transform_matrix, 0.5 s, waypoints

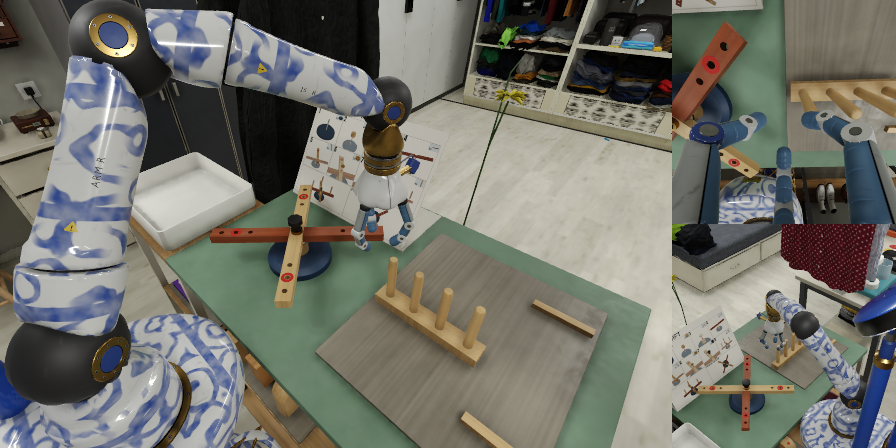R 520 -77 993, -1 1 -100, -52 -85 0, 44, tips 0 -30 147, 26 15 147, -26 15 147. Base. Camera 127 -372 1419, 54 56 -63, 70 -72 -4
matrix: 0.853 -0.522 -0.008 0.520 -0.522 -0.853 0.006 -0.077 -0.010 -0.001 -1.000 0.993; gripper: 0.044; thumb: 0.000 -0.030 0.147; index: 0.026 0.015 0.147; middle: -0.026 0.015 0.147
base: 0.000 0.000 0.000

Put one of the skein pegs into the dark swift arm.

matrix: 0.924 -0.383 -0.002 0.526 -0.383 -0.924 0.000 -0.114 -0.002 0.001 -1.000 0.985; thumb: 0.000 -0.031 0.146; middle: -0.026 0.016 0.147
